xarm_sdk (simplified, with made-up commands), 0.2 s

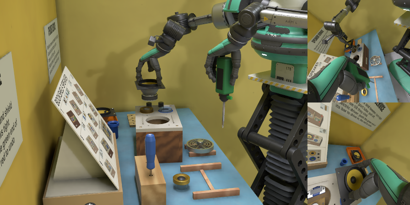R 400 -317 255, -1 -2 -100, 33 -94 1, 82, tips 15 -1 125, 23 96 126, 6 96 126, -10 42 56, -22 42 51. L 349 45 324, 0 1 -100, 0 100 1, 36, tips 16 -21 124, 22 -72 126, 4 -72 126, -12 -68 121, -28 -66 109. Base. Camera 1107 858 593, -50 -81 -30, -85 53 -2
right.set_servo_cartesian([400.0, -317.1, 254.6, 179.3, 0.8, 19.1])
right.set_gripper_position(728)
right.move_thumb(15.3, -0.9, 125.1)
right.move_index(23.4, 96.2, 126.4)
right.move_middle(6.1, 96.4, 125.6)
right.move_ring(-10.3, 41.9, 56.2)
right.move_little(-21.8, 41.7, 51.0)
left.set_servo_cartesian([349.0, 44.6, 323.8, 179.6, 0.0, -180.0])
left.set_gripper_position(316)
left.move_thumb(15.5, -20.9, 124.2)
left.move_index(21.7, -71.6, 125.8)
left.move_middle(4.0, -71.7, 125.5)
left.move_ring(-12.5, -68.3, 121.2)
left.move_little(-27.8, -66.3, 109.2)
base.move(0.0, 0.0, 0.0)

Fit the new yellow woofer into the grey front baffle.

right.set_servo_cartesian([412.2, -280.3, 259.2, 179.8, 0.8, 17.1])
right.set_gripper_position(595)
right.move_thumb(16.3, 31.8, 124.2)
right.move_index(22.3, 78.6, 127.5)
right.move_middle(6.2, 80.0, 124.6)
right.move_ring(-10.5, 42.0, 56.1)
right.move_little(-21.4, 41.5, 51.2)
left.set_servo_cartesian([348.4, 45.0, 324.4, 179.7, 0.0, -180.0])
left.set_gripper_position(181)
left.move_thumb(16.3, -59.0, 110.2)
left.move_index(20.6, -49.6, 119.4)
left.move_middle(4.3, -57.8, 120.6)
left.move_ring(-11.4, -62.5, 119.4)
left.move_little(-27.7, -66.2, 109.1)
base.move(0.0, -0.1, 0.0)
